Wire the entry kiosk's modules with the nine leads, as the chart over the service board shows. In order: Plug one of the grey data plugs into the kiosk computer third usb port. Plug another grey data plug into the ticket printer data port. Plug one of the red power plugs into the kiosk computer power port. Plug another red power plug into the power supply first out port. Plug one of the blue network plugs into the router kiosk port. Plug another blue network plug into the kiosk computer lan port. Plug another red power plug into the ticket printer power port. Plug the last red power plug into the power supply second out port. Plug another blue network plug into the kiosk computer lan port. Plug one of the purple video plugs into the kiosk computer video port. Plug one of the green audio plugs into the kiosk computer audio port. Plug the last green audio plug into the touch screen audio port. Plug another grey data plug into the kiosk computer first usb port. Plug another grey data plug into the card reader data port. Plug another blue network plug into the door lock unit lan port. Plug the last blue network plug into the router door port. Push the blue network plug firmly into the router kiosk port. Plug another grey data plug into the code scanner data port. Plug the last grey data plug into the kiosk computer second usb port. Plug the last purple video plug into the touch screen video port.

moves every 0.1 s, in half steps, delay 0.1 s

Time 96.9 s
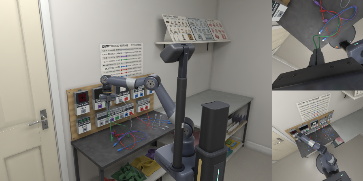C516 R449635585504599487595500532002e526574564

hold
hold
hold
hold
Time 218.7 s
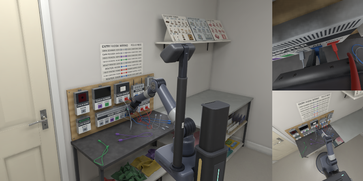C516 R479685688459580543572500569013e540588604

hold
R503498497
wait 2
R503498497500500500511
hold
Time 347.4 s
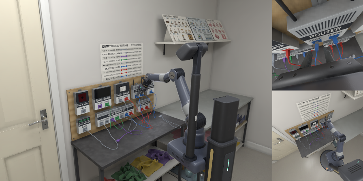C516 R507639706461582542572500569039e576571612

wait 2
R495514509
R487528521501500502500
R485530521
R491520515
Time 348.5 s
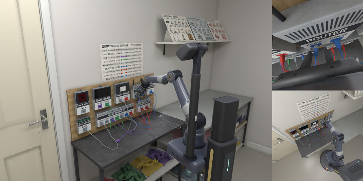C516 R504645710460582542572500569039e572575617

hold
hold
hold
hold
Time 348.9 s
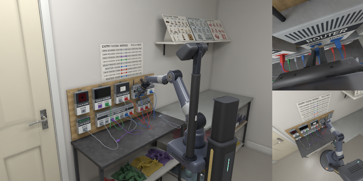C516 R504645710460582542572500569014e572575617

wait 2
R502498499497500497500
R502496499493500492500
R498496501492500490500
R495496504
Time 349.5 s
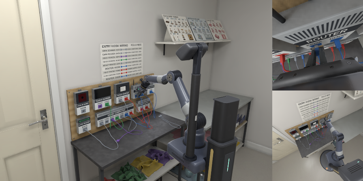C516 R504645710464585538572500569013e571577619

R492498507
R491498510
R489498511
R488500513501500502500
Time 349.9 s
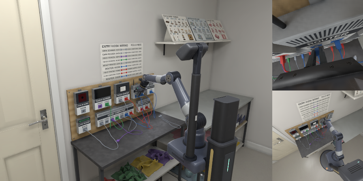C516 R504645711465586537572500569013e570579620

R486500514
R488500513
R484500515
hold
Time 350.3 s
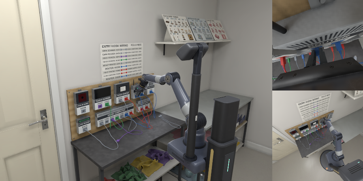C516 R503644712466587535572500569013e569580622

R499500503503500503500
hold
hold
hold
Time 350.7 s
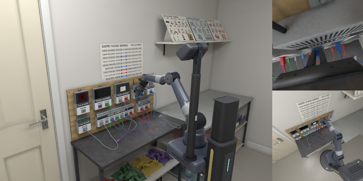C516 R503644712466587536572500569013e569579621

hold
hold
R500500500503500503500
R502500499
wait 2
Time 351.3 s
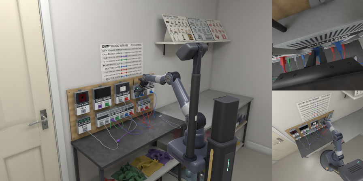C516 R503645712465586537572500569013e570579620

R503500497
hold
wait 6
R502498499
hold
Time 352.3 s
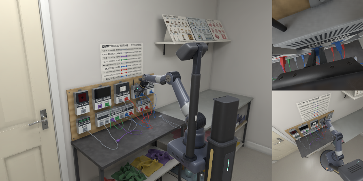C516 R503645712465586537572500569013e570578620

hold
R502498499500500500511
hold
hold
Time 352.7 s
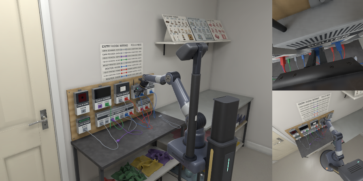C516 R503645712465586537572500569022e570579620

hold
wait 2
R516494485
R532488468
R555478443
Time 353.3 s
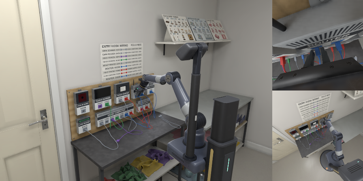C516 R505644710465586537572500569024e572575617

R570480428
R581486417
R585494416
R586498413
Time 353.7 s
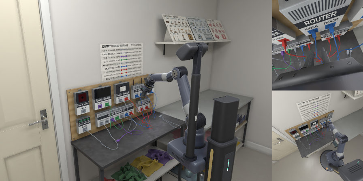C516 R520641694464586538572500569024e584563601

R586498413
R583500417
R578500421
R561500438
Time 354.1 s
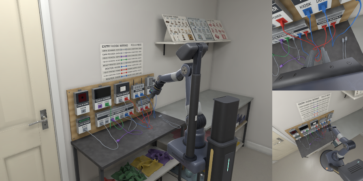C516 R537641675464586538572500569024e597556583

R542500459
R520500481
R508500493
R502500499
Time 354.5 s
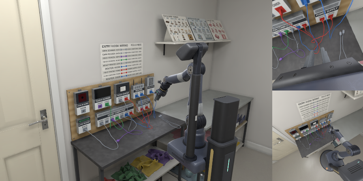C516 R545641668464586537572500569024e600555577

hold
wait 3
R501500502
hold
hold
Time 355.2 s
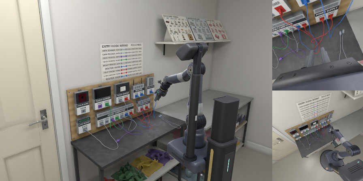C516 R545641668465586537572500569024e600555577

hold
B499504500
B496515500
B492530500
B488543500
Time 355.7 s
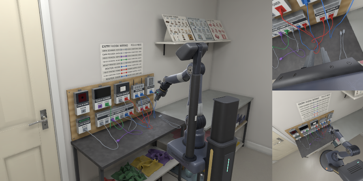C516 R542641665464586537572500569024e595555573

B486550500
B486551501
B487547501
B490537500
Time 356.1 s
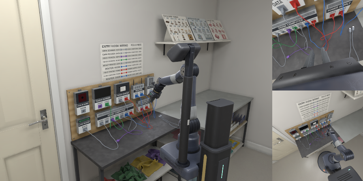C516 R525641649465586537572500569024e579555557

B494522500
hold
hold
hold
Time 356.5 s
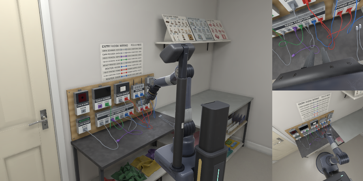C516 R520641644465586537572500569024e575555553

hold
R514508514500502500507
R532518532501504502500
R552530554503506503500
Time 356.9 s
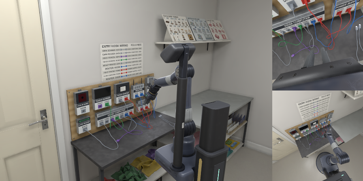C516 R522642646465586537573500569031e575555555

R567540570503508503500
R577548579503508503500
R581550582505510502500
R581548583505510502500
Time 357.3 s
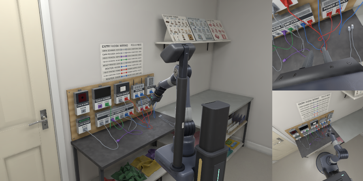C516 R536651661465584541576500565031e574558568

R581548583503510503500
R581548583505510502500
R581548582505510502500
R578548581505508502500
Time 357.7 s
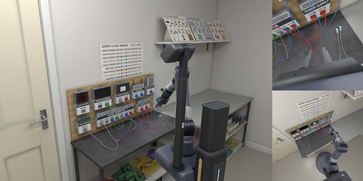C516 R554662679466582546581500559031e578564586

R579548582505508502500
R579548582505510502500
R578548581505510502500
R571550585505510502500
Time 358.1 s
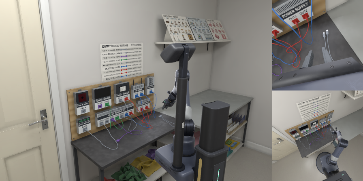C516 R571673696467580551584500554031e585575602

R553552588505510502500
R517558595504508500500
R478558593503508501500
R447554586503506503500
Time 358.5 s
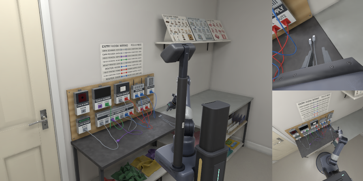C516 R579685716470578554587500549031e587591618

R433546575505506502500
R441534556
R455522538
R475508519
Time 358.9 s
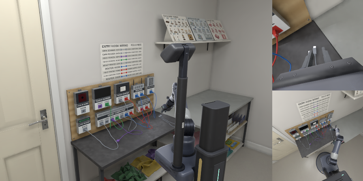C516 R568695731471577557589500545031e582605627

hold
hold
R499496498500502500500
hold
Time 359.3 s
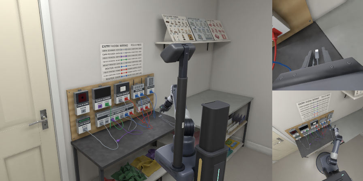C516 R566696733471577557589500545031e581605627

hold
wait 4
R498496496
hold
hold
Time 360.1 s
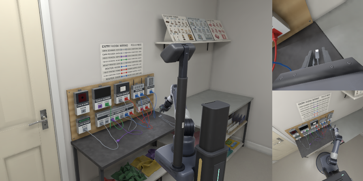C516 R566695732471577557589500545031e581605627

hold
R501502493503508501500
R502508488503516501500
R499520487500520500500
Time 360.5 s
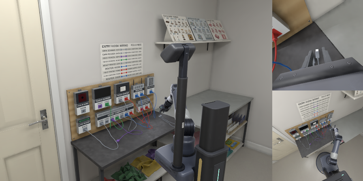C516 R566696731474576560592500539031e580604626

R498534490500520500500
R500534494500514500500
R501524497
R500512500
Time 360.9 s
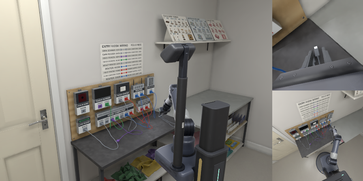C516 R566702730481576562595500530031e578605627

hold
R501510497497500499468
hold
hold
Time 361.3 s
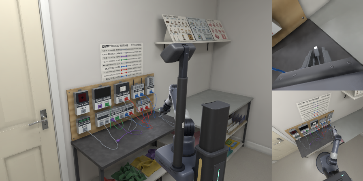C516 R565702730480576562595501530022e578606627

hold
hold
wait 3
R500498500500500500500
hold
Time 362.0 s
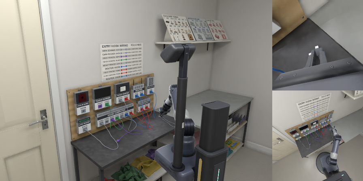C516 R566703730481576562596500530014e578606627

hold
hold
R501500497500500500511
hold
hold
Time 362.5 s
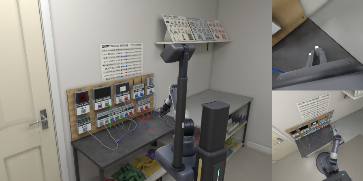C516 R566703730481576562596500530019e578606627

R500496500
hold
hold
R502484495500498500506
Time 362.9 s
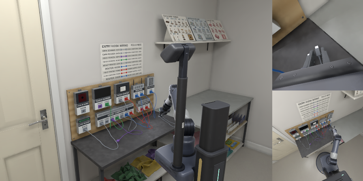C516 R566703731481576561596500530025e578606627

R503472492
R503462492
R501464493
R500474496
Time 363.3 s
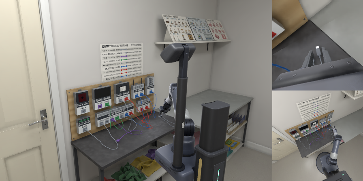C516 R566697730480576561595500530031e578601625

hold
hold
hold
hold
R500508500502498499494
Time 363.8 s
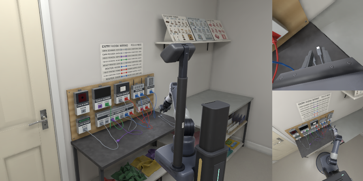C516 R566695729480577561595500530031e578600624

R501518502
R501524502499496498500
R499522503500496500500
R500512500
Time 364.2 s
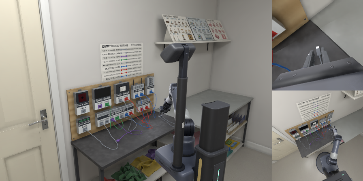C516 R566700730479577561594500533025e578604626

hold
R501498497
hold
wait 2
R500500500
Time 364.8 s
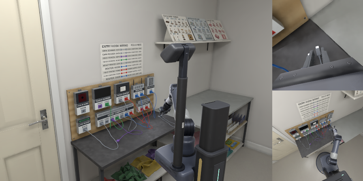C516 R566700730479576561594500533025e578604627

R500506500
R499510498
R499508498500498500500
R500508500
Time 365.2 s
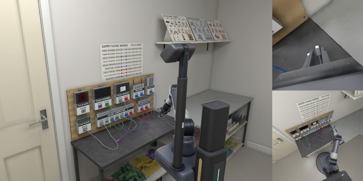C516 R566702730479577561594500534025e578606627

R500508500
R500508500
hold
hold
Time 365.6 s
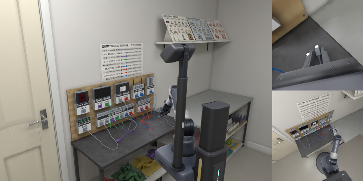C516 R566704731478577561594500534025e578607628

hold
R499500498500500500474
hold
R501498497498502501500
hold
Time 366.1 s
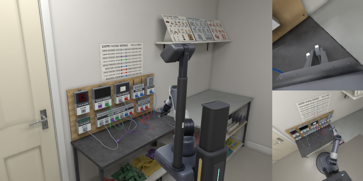C516 R565705731478577561594500534015e578607628

R501498497500500500500
R499498498
hold
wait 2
R502474495
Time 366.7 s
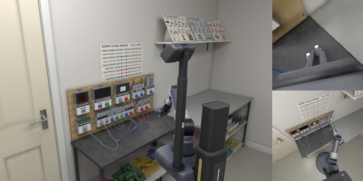C516 R565704731479577560594500533014e578607628

R503448490
R503414481495498498500
R501390471489496494500
R502374462484496492500
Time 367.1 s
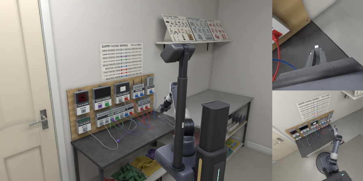C516 R566688727479579557594500535014e578596622

R502370456480496493500
R502368456477496492500
R501368454477494492500
R502366456482494492500
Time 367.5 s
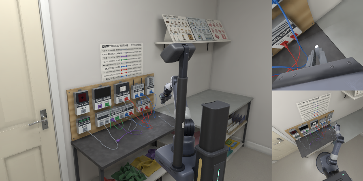C516 R566660718482588544593500538014e578583611

R502366456487496495500
R501366459492496497500
R500364463500496500500
R499362466508496503500
